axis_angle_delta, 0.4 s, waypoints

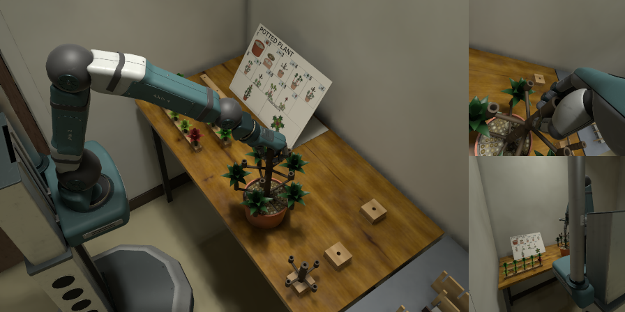R 546 -177 1047, 7 10 -99, 85 -53 1, 12, tips 15 32 124, 23 59 125, 5 60 125. Base. Camera 104 -806 1976, 29 56 -77, 88 -47 0

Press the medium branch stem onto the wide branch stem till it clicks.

position: 0.1 0.1 0.2; rotation: -0.47 -0.80 -0.36 0.1; gripper: 2.2; thumb: 0.0 -0.6 0.1; index: 0.1 0.6 0.1; middle: 0.1 0.6 0.0
base: 0.0 0.0 0.0
